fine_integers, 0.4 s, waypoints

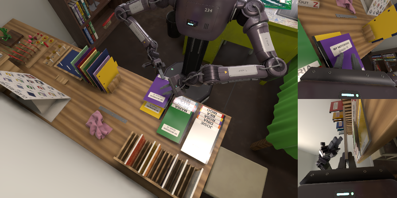R 401 -106 64, 76 65 7, 5 5 -100, 7. L 507 -60 115, 22 -71 -67, -56 -65 51, 24. Base. Camera 929 99 950, -37 -23 -90, -40 92 -8
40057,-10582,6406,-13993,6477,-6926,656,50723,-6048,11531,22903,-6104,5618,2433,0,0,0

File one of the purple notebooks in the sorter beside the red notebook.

41834,-10599,10534,-12427,5052,-6946,0,53968,-1191,19314,22499,-5171,4612,2432,7,6,2
